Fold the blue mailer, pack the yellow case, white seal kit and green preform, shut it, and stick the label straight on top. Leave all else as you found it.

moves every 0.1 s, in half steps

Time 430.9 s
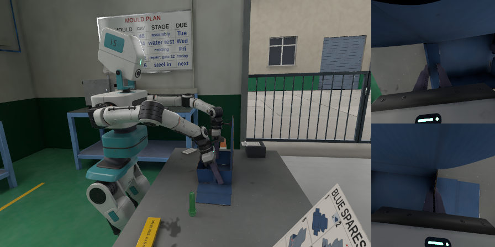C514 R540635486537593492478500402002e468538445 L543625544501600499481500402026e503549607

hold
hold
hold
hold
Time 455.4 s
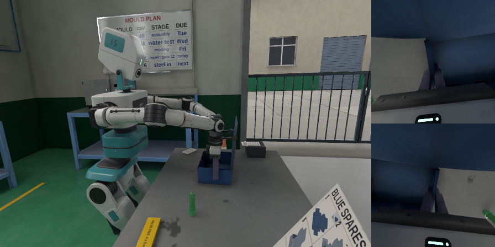C514 R533629486500600500481500402010e471540449 L543636545502600499480500402009e503554608

R501520503
R501526503500500500496
R501534503
R501542503500498500504
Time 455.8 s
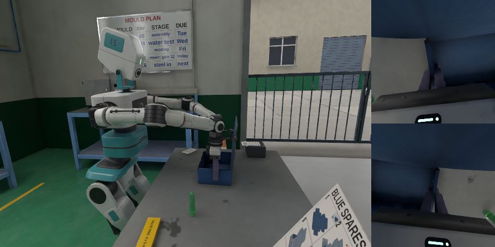C514 R533630486500600500480500402009e471541449 L543636545502600500480501402009e503554607

R501548503
R499542504
hold
R497526505
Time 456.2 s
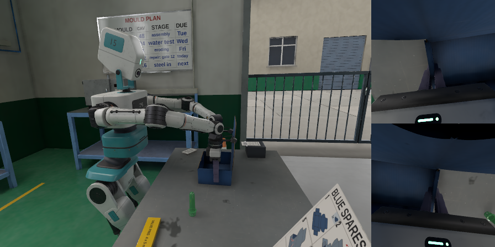C514 R534632486501600499480500402009e472542450 L543636545502600500481501402009e503554607

R497514505
R497512505
hold
hold
R501506503502500501523 L501510503503500499523
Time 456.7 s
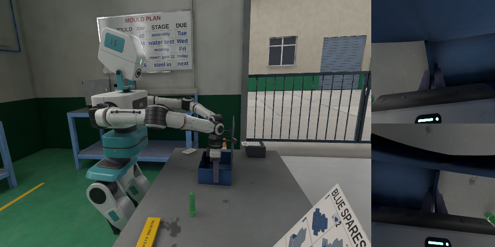C514 R534633486501600499481500402009e472542450 L543636545502600501481501402009e503554607

R503502499500500500500 L500506500
L500504500502500501500
hold
R502500501
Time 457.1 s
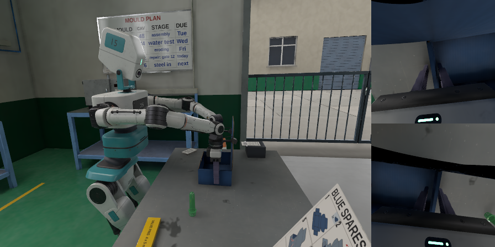C514 R534633486501600499481499402032e472542450 L543636545501600501481501402032e503554607

R502494501 L500498500
R500458500e495470497 L501460498
R498420499 L501414498
R497400498 L500390500
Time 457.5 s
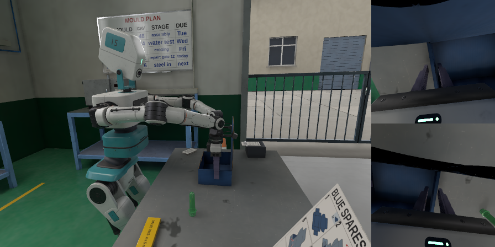C514 R534624486502600499481500402032e471537449 L543627545502600501480502402032e503549608

R494402494500504500540 L497394505500500500540
R481416475500514500540 L485408519502506501540
R461436454502524501540 L467424538502514501540
R446468437502532501540 L451460561501520503540
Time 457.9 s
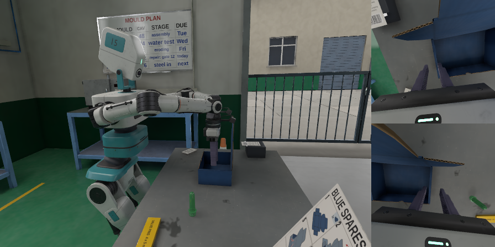C514 R530605480502600500471500404055e465527442 L539607549502600502476502403032e502539614

R440494428501538503535e442484436 L441494576501524503540
R436510423501540503500e436490438 L434514583501524503540e473500597
R435512425500540500500 L433518585501526503540
R433512424499540502500 L432520582501526503540
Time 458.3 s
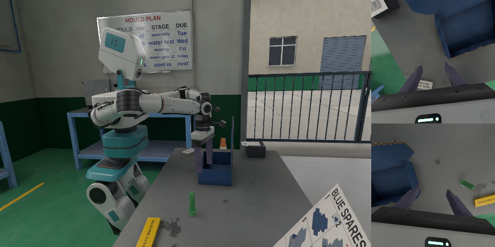C514 R516605464502600500444501417090e450525428 L526607567502600501458502409072e496538635

R436512423501540503500 L432522582501526503540
R436512423501542503500 L434522583502526504540
R433512424502542501500 L433522585502526504529
R434512422499540502500 L433522585502526504500
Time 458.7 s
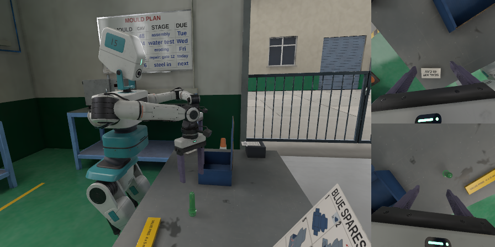C514 R502608447501600500421501438090e433529416 L512611584501600501441501419112e484542654

R436512423499540502500e423520467 L439520577501524503500
R438512424499540502500 L461512546501514503500
R435512425502540501500 L486504517
R434514422502540501500
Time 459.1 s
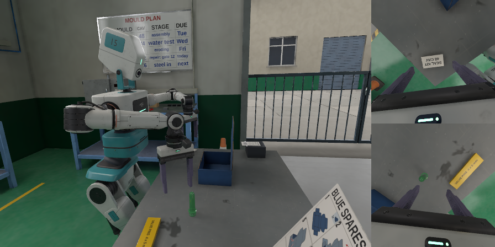C514 R488610431501600500406501465090e415535410 L503614595500600501433501426128e474543664

R436512420499540502500
R436510423499540502500
R437510426499540502500
R435512425499540502500
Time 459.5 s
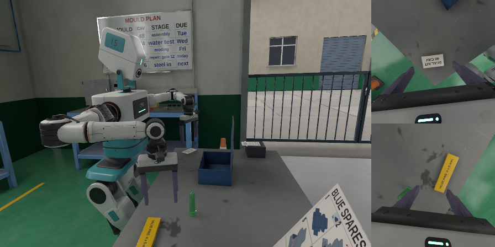C514 R473613414501600500400501495090e398544408 L503614595500600501433501426128e475543664

R440512428499538502500 L500500500500502500500
R463506455499524502500
R488502485
R499500497 L500502500
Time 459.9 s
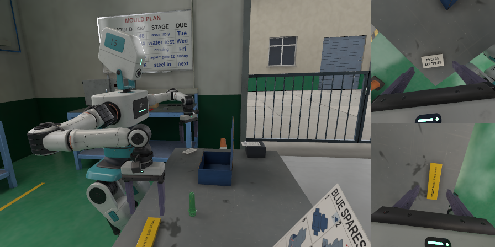C514 R465614404501600500401500514090e390549409 L503614595500600501432501427128e475543664

hold
hold
hold
hold
R501498503 L499498502
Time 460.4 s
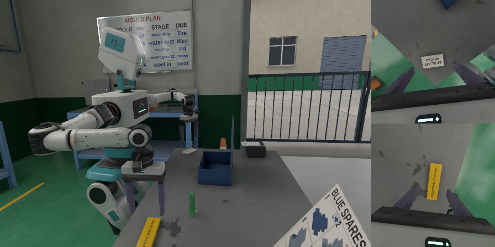C514 R465614404500600500401500513090e390549409 L503614595500600501432501427128e475544664

hold
hold
hold
R499532497500500500486 L499532502
R498564496500498500500 L499564504
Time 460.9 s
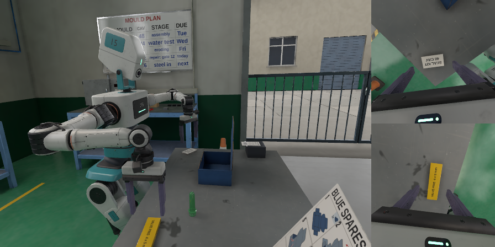C514 R465616404500600500401500513090e390549409 L503616596500600501432501427128e474544664

R498572496 L498570506
R498560496501498498500 L498560503e500514500
R498548496 L498548503e501508498
R499540497 L499540504
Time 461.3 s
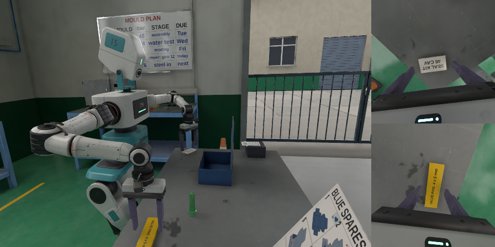C514 R464630403500600500401500512076e391549409 L502629596500600501432501427128e475548664

R499536497 L501536503
R498532499 L499532502
R498520499500498500500 L499518502
L500506500
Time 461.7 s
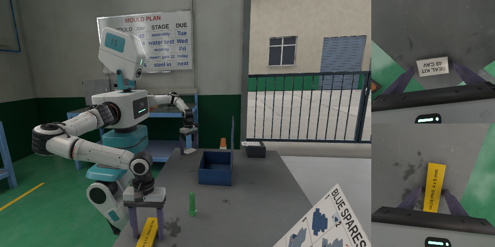C514 R464637403500600500401500511076e392549408 L502636597500600501432501427128e475550664

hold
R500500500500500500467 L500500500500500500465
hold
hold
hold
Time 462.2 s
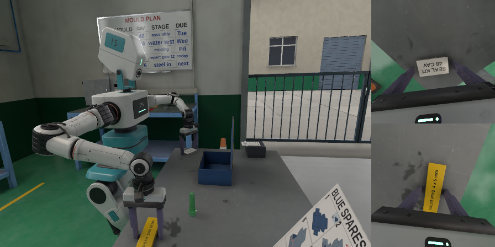C514 R464637403500600500401500511064e392549408 L502636597500600501432501427116e475550664

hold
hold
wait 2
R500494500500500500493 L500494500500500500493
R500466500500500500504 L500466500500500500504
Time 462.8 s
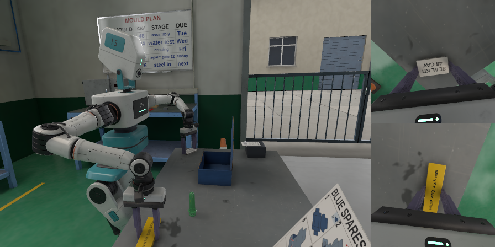C514 R464636403500600500401500511050e392549409 L502636597500600501432501427099e475550664

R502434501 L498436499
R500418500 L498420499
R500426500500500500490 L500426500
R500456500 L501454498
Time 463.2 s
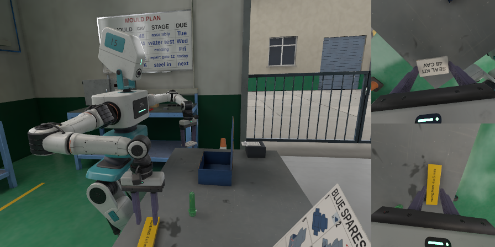C514 R464621403501600500401501511044e389549409 L502620597500600501432501427099e473546665

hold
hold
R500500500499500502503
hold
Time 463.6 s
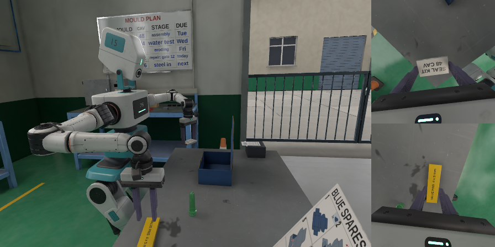C514 R464619403500600500401500511040e389549409 L502618597500600501432501427099e473545665

hold
R498526499500496500534
R498550499500494500500
R499552497500494500500
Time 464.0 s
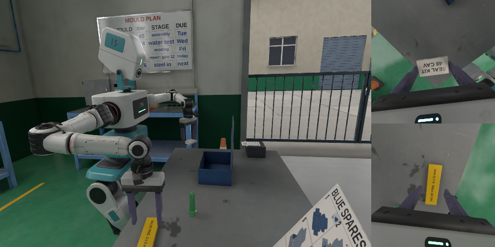C514 R464624403500600500400500508074e390549409 L502619597500600501432501427099e473545665

R499544497
R500536500500498500500
R500532500
R500528500
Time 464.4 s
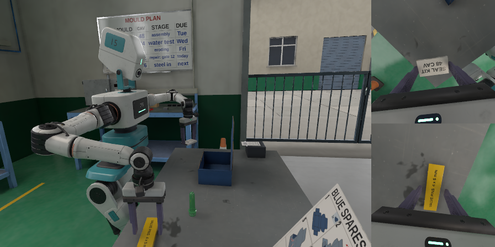C514 R464633402500600500400500506074e391549409 L502619597500600501432501427099e473545665

R500526500
R500516500
hold
R500500500
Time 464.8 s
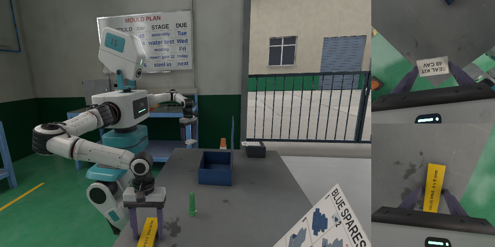C514 R464636402500600500400500506074e392548408 L502619597500600501432501427099e473545665

R500500500501500498466
hold
R500500500500500500500
hold
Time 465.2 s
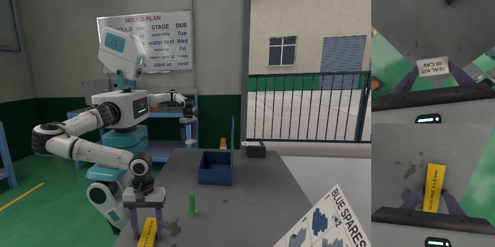C514 R464636402500600500400500506058e392549409 L502618597500600501432501427099e473545665

hold
hold
R500494500
R500466500
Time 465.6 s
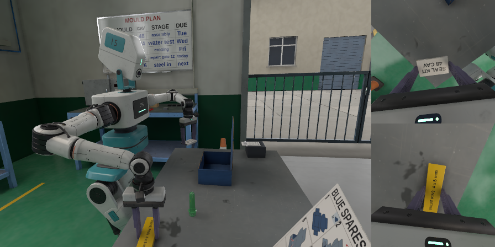C514 R464635403500600500400500506049e392549409 L502619597500600501432501427099e473545665

R500434500
R500420500
R500424500
R500454500
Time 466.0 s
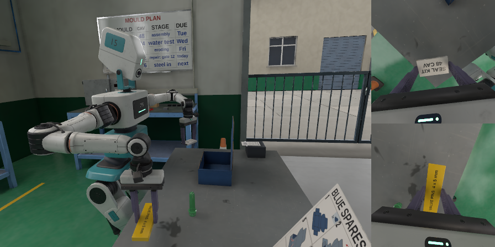C514 R464619402501600500400501506049e389549409 L502619597500600501432501427099e473545665

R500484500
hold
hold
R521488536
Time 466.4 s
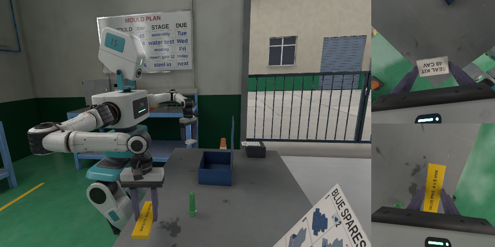C514 R464619403500600500400500507049e389549409 L502618597500600501432501427099e473545665

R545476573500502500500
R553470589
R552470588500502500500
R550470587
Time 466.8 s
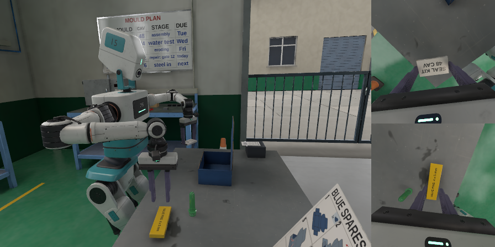C514 R476612422500600499400500508040e400544408 L502618597500600501432501427099e474545665

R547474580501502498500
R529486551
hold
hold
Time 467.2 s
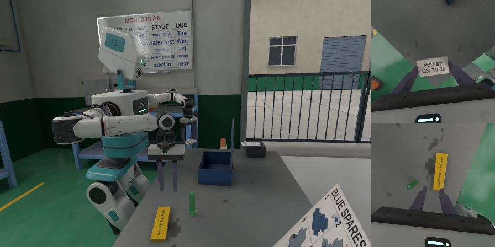C514 R481610431500600499400500509040e409541408 L502618597500600501432501427099e473545665

R490526483500498500534
R482552466500496500500
R477562458
R478560461500496500500
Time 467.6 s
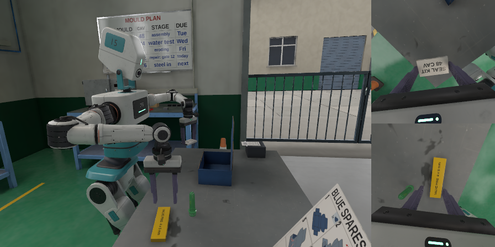C514 R477620424500600500400500507073e405544408 L502618597500600501432501427099e473545665

R482558469500496500500
R488554475
R493548486500498500500
R496540495
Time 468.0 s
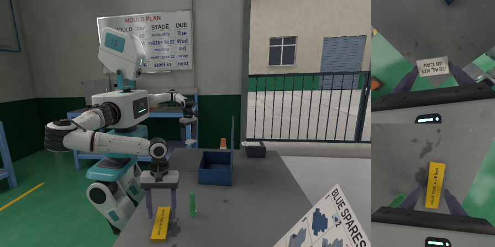C514 R475631420500600500400500504074e402546408 L502618597500600501432501427099e473545665

R498536499
R500532500
R500520500
hold
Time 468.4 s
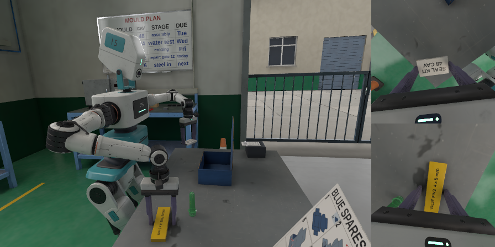C514 R474637420500600500400500504074e404547408 L502619597500600501432501427099e473545665

hold
R500498500501500498460
R500500500500500500460
R500500500500500500460
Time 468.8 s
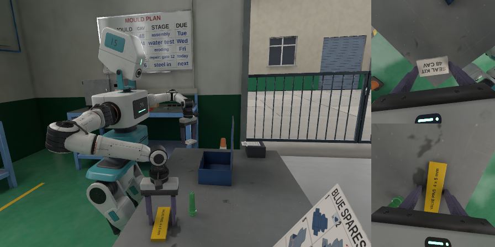C514 R474637420500600500400500504074e404547408 L502618597500600501432501427099e473545665

hold
R500500500500500500460
R502500501500500500460
R500496500500500500490
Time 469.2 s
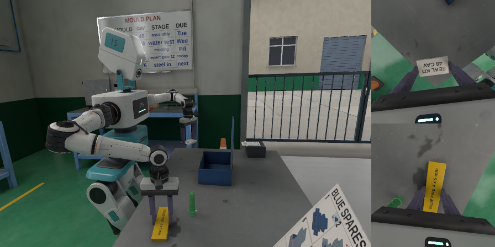C514 R474637420500600500400500504049e404547408 L502619597500600501432501427099e473545665

R500478500500500500490
R500456500500500500490
R500446500
R500444500
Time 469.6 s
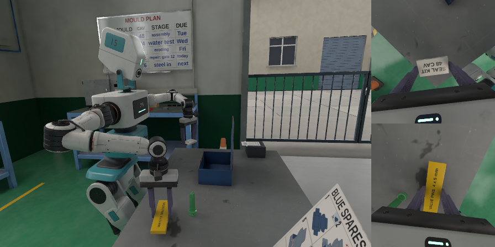C514 R474628419500600500400500504049e402546408 L502619597500600501432501427099e473545665

R500446500
R500450500
R500470500
R500490500
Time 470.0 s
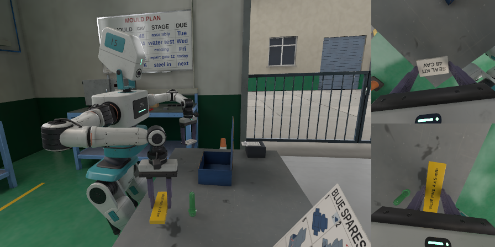C514 R474619419500600500400500504049e400546408 L502619597500600501432501427099e473545665

hold
hold
R511496519
R524490540500502500500
R535480555e547482502
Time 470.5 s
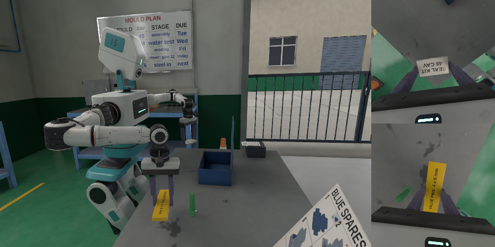C514 R477619424500600500400500505049e404545408 L502618597500600501432501427099e473545665

R540474566500504500500e557474505
R544470571
R543470572501502498500
R541470571501502498500
